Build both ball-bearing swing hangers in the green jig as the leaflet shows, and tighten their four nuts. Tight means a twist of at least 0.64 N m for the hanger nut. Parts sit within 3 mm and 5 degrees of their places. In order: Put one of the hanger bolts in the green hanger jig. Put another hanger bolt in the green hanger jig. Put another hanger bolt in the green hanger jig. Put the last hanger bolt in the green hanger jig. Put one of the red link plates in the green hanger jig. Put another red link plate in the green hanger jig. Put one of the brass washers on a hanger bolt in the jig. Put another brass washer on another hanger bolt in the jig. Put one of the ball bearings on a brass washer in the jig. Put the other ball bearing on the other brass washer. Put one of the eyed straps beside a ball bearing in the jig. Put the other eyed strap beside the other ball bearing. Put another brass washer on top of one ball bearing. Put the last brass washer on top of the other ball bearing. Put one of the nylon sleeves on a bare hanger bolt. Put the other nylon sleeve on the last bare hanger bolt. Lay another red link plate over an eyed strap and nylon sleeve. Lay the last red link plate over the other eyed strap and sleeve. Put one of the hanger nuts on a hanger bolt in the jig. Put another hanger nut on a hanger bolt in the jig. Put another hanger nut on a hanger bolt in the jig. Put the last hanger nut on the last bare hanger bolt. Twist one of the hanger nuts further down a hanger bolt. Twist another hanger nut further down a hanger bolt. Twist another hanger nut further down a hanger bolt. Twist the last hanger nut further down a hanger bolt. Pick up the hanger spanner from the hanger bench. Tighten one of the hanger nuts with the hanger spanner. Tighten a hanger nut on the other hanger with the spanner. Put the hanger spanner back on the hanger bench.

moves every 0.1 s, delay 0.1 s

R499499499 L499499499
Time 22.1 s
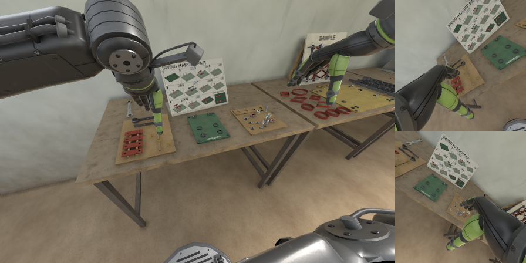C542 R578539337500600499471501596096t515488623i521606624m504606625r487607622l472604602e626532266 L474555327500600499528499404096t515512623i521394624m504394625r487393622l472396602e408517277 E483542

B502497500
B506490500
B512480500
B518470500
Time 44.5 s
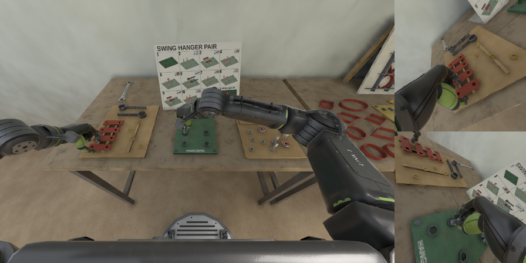C550 R488603343496600506433493574000t515541624i524556626m506549625r490542558l478541553e582567309 L402606324500600503500503400021t515479624i515428626m506457575r490460566l478461560e367547230 E500550

R501501500
R501501500
R501502500
R501503499
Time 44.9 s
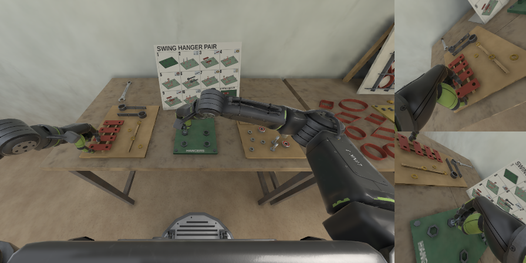C550 R488604343496600507433492574000t515541624i525556626m506549624r490542558l478541553e582568309 L402606324500600503500503400021t515479624i515428626m506457575r490460566l478461560e367547230 E500550

Rt500506498i498495498
hold
R502502500t500507497i498494498m500499499r499501499l500500499
Rt500507498r499501498
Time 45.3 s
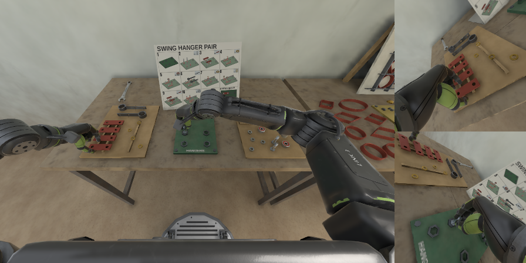C550 R488604343496600507433492574000t515542624i524556626m506548624r490542558l478541553e582568309 L402606324500600503500503400021t515479624i515428626m506457575r490460566l478461560e367547230 E500550

R502501500
R502497499
R502493498
R501493499t501505498i499495498
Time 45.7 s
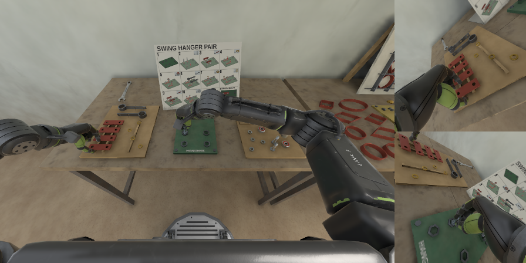C550 R488603342496600506433493574000t515542624i524557626m506548624r490543556l478541552e582567309 L402606324500600503500503400021t515479624i515428626m506457575r490460566l478461560e367547230 E500550

Rt501504498m501500500l501500500
Rr500500501l501500501
Ri499496499r500499501
Rt500504499
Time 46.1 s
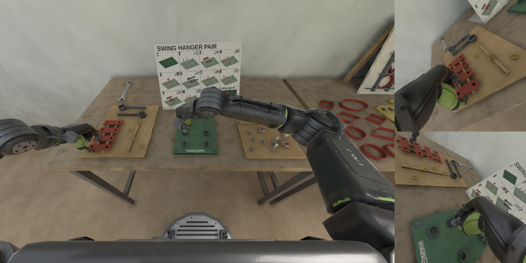C550 R488602342496600506433493574000t516542624i525557626m506548624r490543557l478541552e582567309 L402606324500600503500503400021t515479624i515428626m506457575r490460566l478461560e367547230 E500550

R501500499498498502500
R501500500496497503500
R501500501495497503500
R501500500496497503500
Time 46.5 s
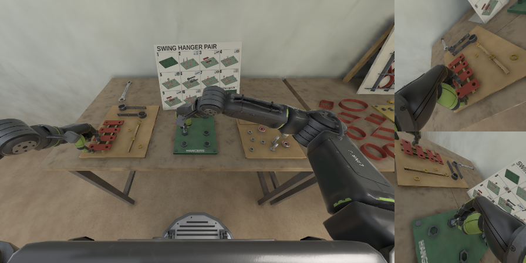C550 R488603343492600500430494571000t516542624i525557626m506549624r490542558l478541552e583567309 L402606324500600503500503400021t515479624i515428626m506457575r490460566l478461560e367547230 E500550

R500501500
R501502500
R501502499
R501502499
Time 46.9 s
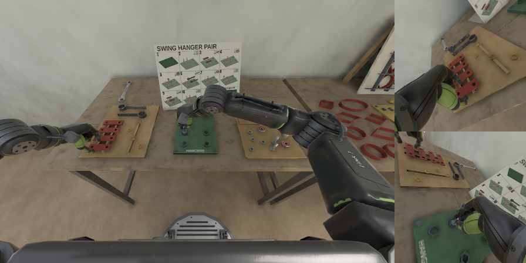C550 R488604343491600500430494571000t516542624i525557626m506549624r490542558l478541552e584568308 L402606324500600503500503400021t515479624i515428626m506457575r490460566l478461560e367547230 E500550

hold
R501501499
hold
hold
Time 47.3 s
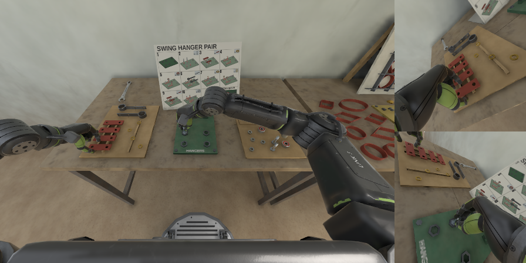C550 R488605343491600500430494571000t516542624i525557626m506549624r490542558l478541552e584569308 L402606324500600503500503400021t515479624i515428626m506457575r490460566l478461560e367547230 E500550

hold
R501500499
R501501499r500500501
Rt500500499i499498499m500504501r500500502l501500502
Rt500493500i499503499m501511501r500500504l500500502
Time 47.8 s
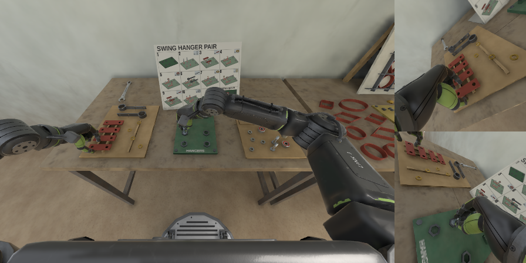C550 R488605343491600500430494571000t516541624i525557626m506549623r490542559l479541553e584569308 L402606324500600503500503400021t515479624i515428626m506457575r490460566l478461560e367547230 E500550

Rt499488501i500507500m501515502r500499503l500499504
Rm500515502r500497504
Ri499504500m500515503r500498504
Rt500497500i498501499m500513503r500499504l500500502
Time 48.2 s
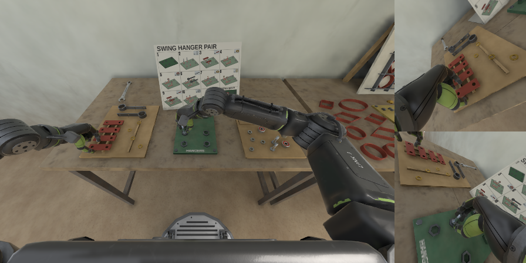C550 R488605343491600500430494571020t515530625i525566626m506564625r490539564l478540557e584569308 L402606324500600503500503400021t515479624i515428626m506457575r490460566l478461560e367547230 E500550

Rr500500502
R500497500i499499499m500501500r500501502
R501486499i500499500m500496500
R503475499t500499500l501499501
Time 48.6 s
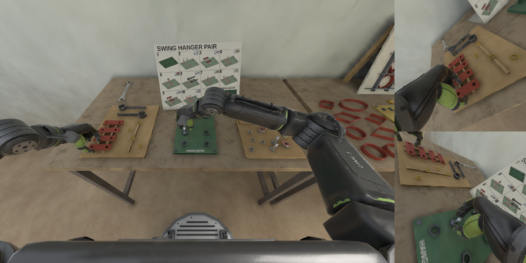C550 R488601343491600500430494571021t515530624i523565625m506567626r490540566l478540558e583568308 L402606324500600503500503400021t515479624i515428626m506457575r490460566l478461560e367547230 E500550

R514474497500502500500e509482500
R527479495500504500500t500499500
R540486494500506499500m500500499
R548491493500507499500 L502498499
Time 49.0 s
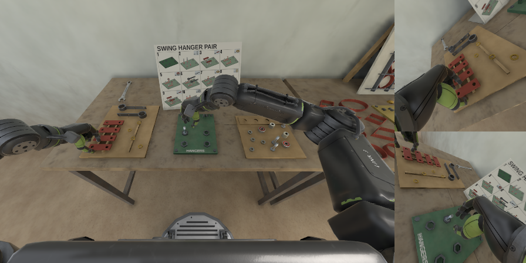C550 R498594341492600500434494575021t515529624i524565625m506565626r490540566l479539559e592563306 L402607324500600503500503400021t515479624i515428626m506457575r490460566l478461560e368547230 E500550

R550494492500508499500
R551495492500508499500
R550496492500508499500
R550497492500508499500
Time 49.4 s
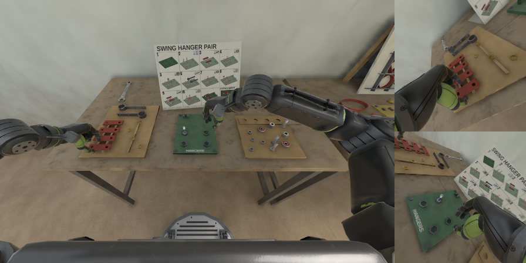C550 R520592338493600502443494582021t515529624i524565625m506565625r490540566l479539559e609562294 L402606324500600503500503400021t515479624i515428626m506457575r490460566l478461560e367547230 E500550

R551498493500508498500
R551499493500507498500e532492463
R550500492500507499500e530491460
R551500493501508499500e527492457
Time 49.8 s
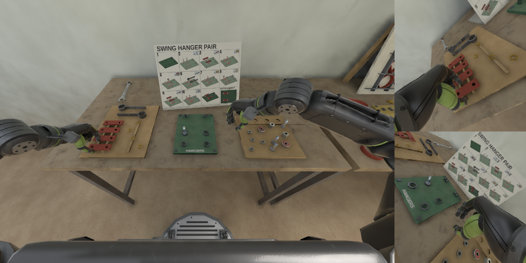C550 R544592335496600503454495589021t515529624i524565625m506565625r490540566l479539559e623559278 L402606324500600503500503400021t515479624i515428626m506457575r490460566l478461560e367547230 E500550

R551501493501508499500
R550502493501508499500
R550504493500508499500
R549505493500508499500
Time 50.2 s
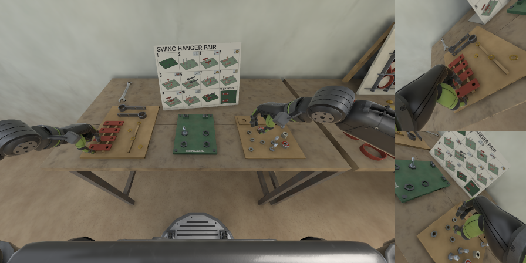C550 R566594332497600505465494594021t515529624i524565625m506565625r490540566l479539559e632556258 L402607324500600503500503400021t515479624i515428626m506457575r490460566l478461560e367547230 E500550

R548505494501508499500
R544506495501507499500
R530510496500504499500
R516513498500502500500
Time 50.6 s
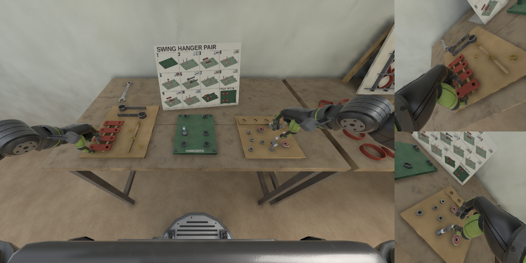C550 R581597331499600506473494596021t515529624i524565625m506565625r490540566l479539559e635552243 L402607324500600503500503400021t515479624i515428626m506457575r490460566l478461560e367547230 E500550

R506509500500501500500
R501503500
hold
R500500500
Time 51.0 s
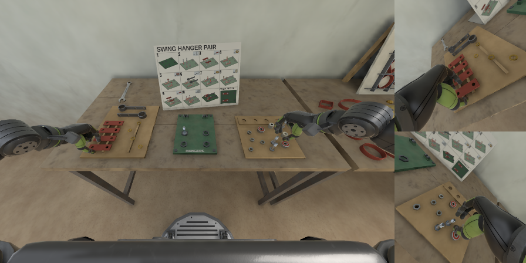C550 R583599330499600506474494596021t515529624i524565625m506565625r490540566l479539559e635551242 L402607324500600503500503400021t515479624i515428626m506457575r490460566l478461560e367547230 E500550

R500501500
R497506501
R494512502
R495515502
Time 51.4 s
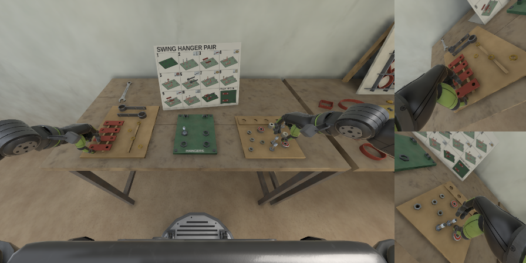C550 R582602331499600506474494596021t515529624i524565625m506565625r490540566l479539559e635552243 L402607324500600503500503400021t515479624i515428626m506457575r490460566l478461560e367547230 E500550

R498514501
R500508500
hold
hold
